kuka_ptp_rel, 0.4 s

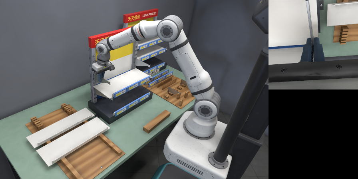R joints -7 32 90 -4 49 21, 668 61 262, 16 -4 -99, 21 98 0, 2. Torso joints 450. Base. Camera -20 883 937, 40 -72 -57, -84 -53 8

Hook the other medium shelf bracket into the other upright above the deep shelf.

PTP_REL {A1 0.33, A2 -0.04, A3 -0.06, A4 0.15, A5 0.08, A6 -0.51}
GRIP(0.3)
